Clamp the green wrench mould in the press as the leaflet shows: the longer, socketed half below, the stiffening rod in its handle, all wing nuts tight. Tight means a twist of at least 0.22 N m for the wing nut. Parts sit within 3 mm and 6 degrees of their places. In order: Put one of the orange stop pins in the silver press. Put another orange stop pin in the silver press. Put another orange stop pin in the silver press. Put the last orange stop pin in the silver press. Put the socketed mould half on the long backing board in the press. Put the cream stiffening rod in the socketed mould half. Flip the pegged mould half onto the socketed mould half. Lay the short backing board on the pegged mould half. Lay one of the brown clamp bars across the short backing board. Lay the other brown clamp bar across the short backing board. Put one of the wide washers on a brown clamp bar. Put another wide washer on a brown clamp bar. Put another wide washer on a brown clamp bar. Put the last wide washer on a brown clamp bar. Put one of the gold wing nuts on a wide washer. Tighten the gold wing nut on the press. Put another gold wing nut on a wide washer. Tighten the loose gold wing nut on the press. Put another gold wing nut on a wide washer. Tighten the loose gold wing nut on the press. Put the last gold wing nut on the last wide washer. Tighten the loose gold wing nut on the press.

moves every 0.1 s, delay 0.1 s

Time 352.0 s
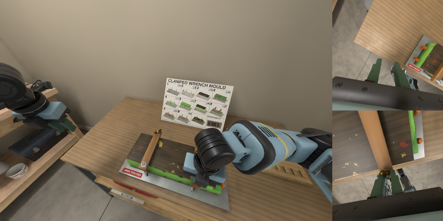C540 R528615286500600500593500462015e603571289 L409583318500598521600500499030e359551251 E500540

hold
hold
R499498500500504500515
hold
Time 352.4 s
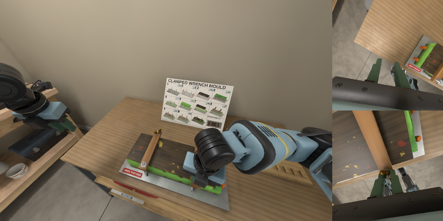C540 R528615286500600500592500460015e603571289 L409583318500598520600500499030e359551251 E500540

hold
hold
R501499500
R501493500
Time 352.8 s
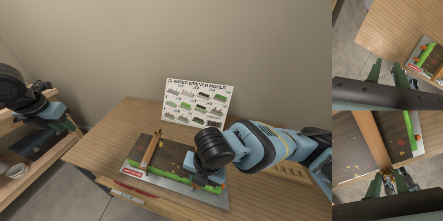C540 R527614286500600500590500457030e603570290 L409583318500598520600500499030e359551251 E500540

R500485500
R500475500e499482505
R502468501500500500497e501472506
R509473506500503500500e510475499
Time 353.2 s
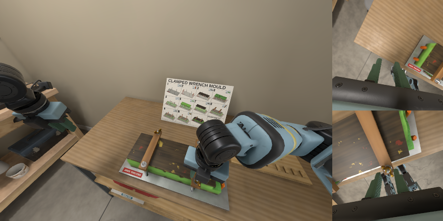C540 R528606286500600500590500457030e603566291 L409583318500598521600500499030e359551252 E500540

R519481514499507500500
R533488523499512500500
R544494529500516500500
R550497533500518500500
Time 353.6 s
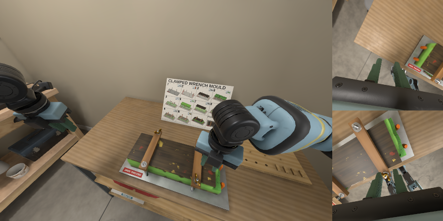C540 R539598294500600500583500445027e612559287 L409584318501598520600500499030e359551252 E500540

R552499535500519499500
R553500536500519499500
R552501536501519499500
R553501536501519500500
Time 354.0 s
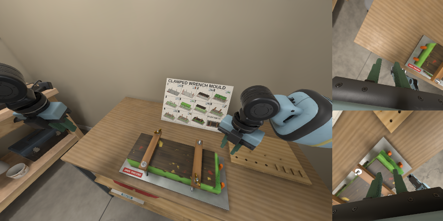C540 R565598311500600500561500421027e629557270 L409583318501598521600500499030e359551252 E500540

R553502536500519500500
R550510534500519499500e509498488
R547522532501518499500e506501491
R539536527501514499500
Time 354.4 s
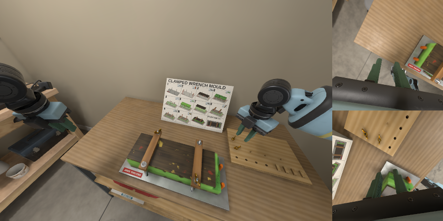C540 R584601323499600499539500408027e632556265 L409583318500598520600500499030e359551251 E500540

R531547521501511499500
R522552516500508499500
R516548512501506500500
R510535508501504500500
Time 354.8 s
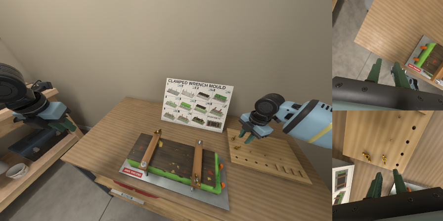C540 R598620332500600499524499403027e633561264 L409583318500598520600500499030e359551251 E500540

R506522505
R502510503501501500500
hold
hold
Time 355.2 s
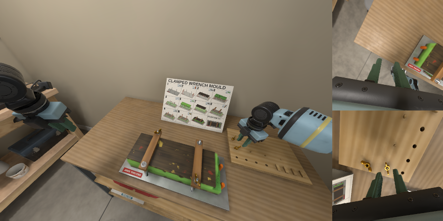C540 R600629334500600500521500402027e632565264 L409583318500598521600500499030e359551251 E500540

hold
hold
hold
R499501500
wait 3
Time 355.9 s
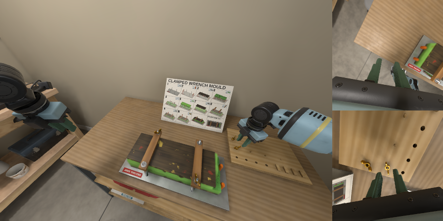C540 R600629334500600501521501402027e632565264 L409583318500598520600500499030e359551251 E500540

R499507500
R499514500499501499500
R499521500499502499500
R499524501e496506504
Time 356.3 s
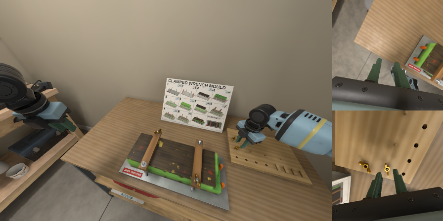C540 R600633334500600500520500402027e631567265 L409583318500598520600500499030e359551252 E500540

R499522500
R500515500
R500509500
hold
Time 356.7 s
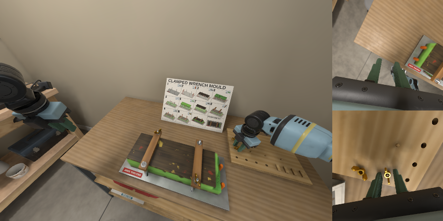C540 R599641334500600500519499402027e629569266 L409583318500598520600500499030e359551251 E500540

hold
R500499500500500500473
hold
hold
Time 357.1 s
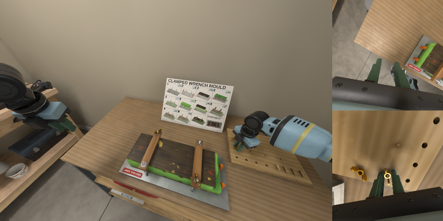C540 R599641334500600500519500402016e629570266 L409583318500598521600500499030e359551251 E500540

hold
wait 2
R500493500
R499484500500499500500
R493477499500495500500
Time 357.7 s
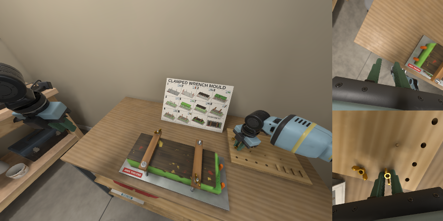C540 R599639334500600500519500402015e629569266 L409583318500598520600500499030e359551251 E500540

R485475498500489500500
R472474496500479500500
R461475494499470500500
R454474494499465500500e490492516
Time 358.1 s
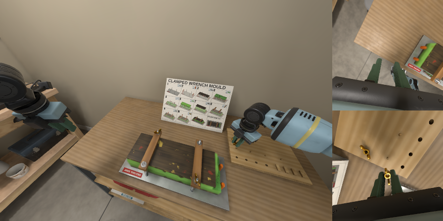C540 R588627333501600500548500412015e629566268 L409583318500598520600500499030e359551251 E500540

R451472493499462500500e487491519
R450472493500461500500e484492521
R450472493500461501500e481492523
R450472493499461501500
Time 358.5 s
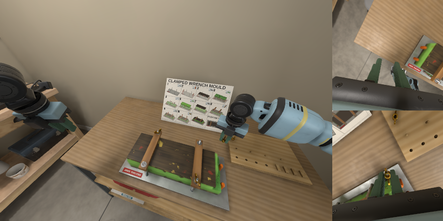C540 R568616330501600501585500448015e624563275 L409583318500598520600500499030e359551252 E500540

R451472493499462500500
R456475494500467500500
R464479494500472500500
R476487496500481500500
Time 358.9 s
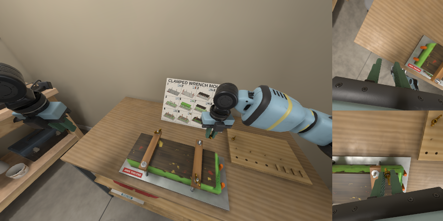C540 R548604327501600500600499499015e614559285 L409583318500598520600500499030e359551251 E500540

R485492498500489500500
R493496499500495500500
hold
hold
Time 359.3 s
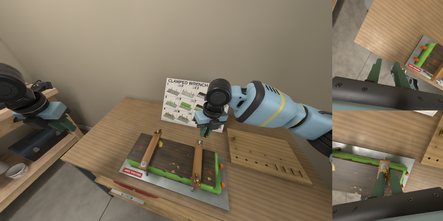C540 R542601326501600501599499515015e609558289 L409583318500598520600500499030e359551251 E500540

hold
hold
hold
R501501501
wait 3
R496506498
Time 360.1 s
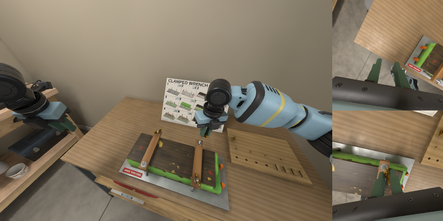C540 R543602327501600501599499515015e609558289 L409583318500598520600500499030e359551251 E500540

R492512497
R493516497
R496516499500499501500e499505500
R498514499
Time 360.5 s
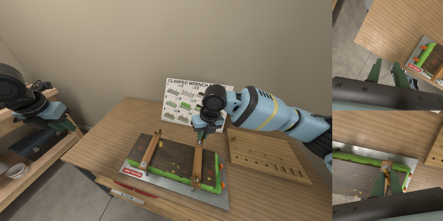C540 R540607325501600500599499515015e608560290 L409583318500598520600500499030e359551251 E500540

R500509500
R500504500
hold
hold
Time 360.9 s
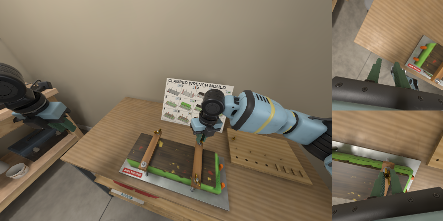C540 R540610325500600501599500515015e608562289 L409583318500598520600500499030e359551251 E500540

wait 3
R499499499
hold
hold
R499503499
R499506499
R500509499
R500508499499500500539
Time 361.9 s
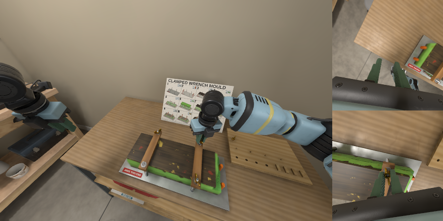C540 R540612326500600501599500515015e607562289 L409583318500598520600500499030e359551251 E500540

R504501500
R508494500
R509492501
R508495504
